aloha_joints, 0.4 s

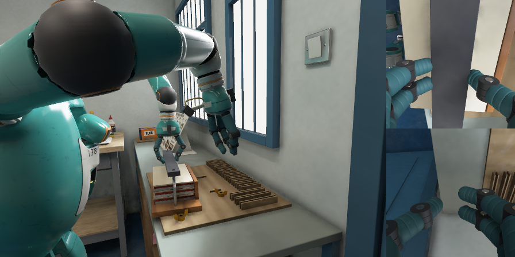R joints 81 71 -56 108 85 -90 -38, 495 -253 265, 26 0 -96, -5 100 -2, 16, tips 0 -17 146, 12 16 147, -12 16 147. L joints 124 43 -119 110 -66 50 71, 392 75 160, -1 -1 -100, 100 -6 -1, 34, tips 0 25 145, 12 -25 146, -12 -25 147. Torso joints 484. Base. Camera 285 -734 392, 24 96 -15, 97 -25 -4
[2.156, 0.752, -2.071, 1.928, -1.159, 0.880, 1.235, 0.27, 0.000, 0.025, 0.145, 0.012, -0.025, 0.146, -0.012, -0.025, 0.147, 1.420, 1.241, -0.981, 1.879, 1.479, -1.573, -0.668, 0.13, 0.000, -0.017, 0.146, 0.012, 0.016, 0.147, -0.012, 0.016, 0.147, 0.484, 0.000, 0.000, 0.000]

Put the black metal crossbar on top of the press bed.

[2.121, 0.729, -2.084, 1.914, -1.182, 0.856, 1.244, 0.15, 0.000, -0.004, 0.133, 0.012, -0.002, 0.138, -0.012, 0.000, 0.138, 1.419, 1.242, -0.981, 1.880, 1.479, -1.572, -0.668, 0.13, 0.000, -0.017, 0.146, 0.012, 0.016, 0.147, -0.012, 0.016, 0.147, 0.484, 0.000, 0.000, 0.000]
